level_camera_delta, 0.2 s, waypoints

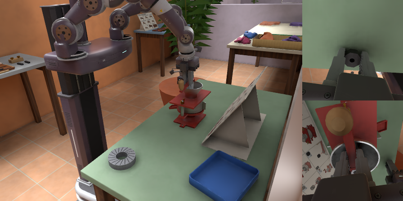R 160 396 985, 10 99 13, -83 1 56, 15. L 188 603 1303, 0 100 0, -66 0 -75, 28. Base. Camera 622, -2 44 90, 100 4 0

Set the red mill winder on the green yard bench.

R501500500500500500485 L500503500500500500472 B500500500
